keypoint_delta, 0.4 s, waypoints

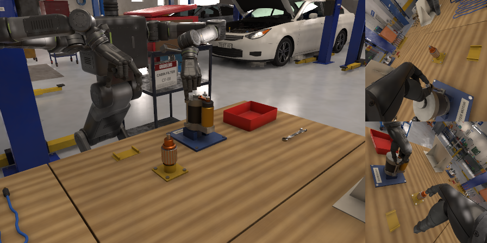R -199 231 870, 0 100 0, 97 0 -23, 93, tips 15 -7 124, 23 101 125, 6 101 126, -10 40 66, -21 39 60. L 11 315 1013, 0 100 0, -2 0 100, 1, tips 14 -35 124, 16 -58 125, 7 -44 67, -9 -40 59, -21 -40 53. Base. Camera 1312, -1 39 92, 100 2 0

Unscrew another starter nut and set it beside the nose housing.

R500500500504501500495501502t500500499i500500500m500500500r500500501l500500501 L500500499488500491512500511t502487496i502514495m500500496r499498498l500499498 B500500500
